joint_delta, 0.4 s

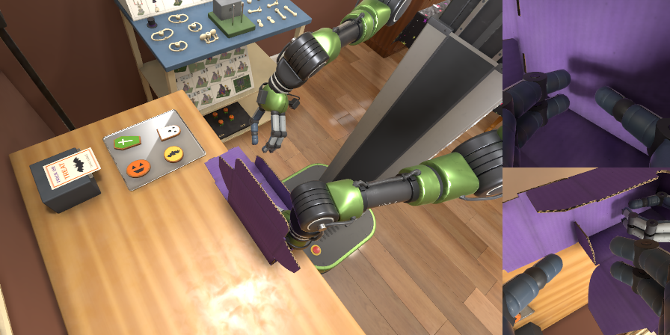R joints -11 -30 124 -19 -74 -64, 370 -150 910, 46 43 -78, -5 89 46, 40, tips 0 -29 146, 12 28 147, -12 28 146. L joints -22 1 83 -7 -84 -62, 454 12 805, 10 -55 -83, -4 83 -56, 20, tips 0 16 144, 12 -21 147, -12 -21 147. Torso joints 734. Base. Camera 680 145 1486, -36 -37 -86, -82 56 11

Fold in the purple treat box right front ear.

R592571437704301403501t500500500i500501499m500500500 L499501488500509501526t500526505i500500500m500500500 B500500500
